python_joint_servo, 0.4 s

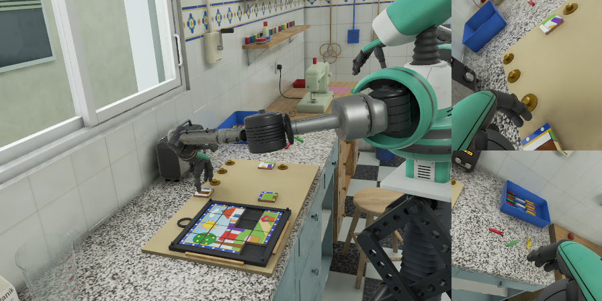R joints 92 100 -44 144 -80 90 -134, 296 -280 332, 0 -1 -100, 100 0 0, 96, tips 15 -12 123, 21 106 124, 4 106 125, -13 107 122, -28 104 102. L joints 86 48 -98 52 131 -63 -76, 590 326 53, 0 0 -100, -39 92 0, 63, tips 15 -8 124, 24 -86 125, 6 -86 125, -10 -40 66, -22 -39 59. Torso joints 318. Base. Camera -341 1153 638, 65 -67 -36, -73 -68 -8
right.servo_j([1.609, 1.738, -0.767, 2.509, -1.395, 1.579, -2.330])
right.gripper.move(0.096)
right.move_thumb(0.015, -0.012, 0.123)
right.move_index(0.021, 0.106, 0.124)
right.move_middle(0.004, 0.106, 0.125)
right.move_ring(-0.013, 0.107, 0.122)
right.move_little(-0.028, 0.104, 0.102)
left.servo_j([1.502, 0.839, -1.705, 0.906, 2.288, -1.108, -1.331])
left.gripper.move(0.063)
left.move_thumb(0.015, -0.008, 0.124)
left.move_index(0.024, -0.086, 0.125)
left.move_middle(0.006, -0.086, 0.125)
left.move_ring(-0.010, -0.040, 0.066)
left.move_little(-0.022, -0.039, 0.059)
torso.move(0.318)
base.move(0.000, 0.000, 0.000)

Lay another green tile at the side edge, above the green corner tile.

right.servo_j([1.609, 1.738, -0.768, 2.508, -1.395, 1.578, -2.331])
left.servo_j([1.492, 0.831, -1.701, 0.890, 2.288, -1.101, -1.343])
left.move_middle(0.006, -0.085, 0.125)
left.move_little(-0.021, -0.039, 0.059)
base.move(0.000, 0.000, -0.001)
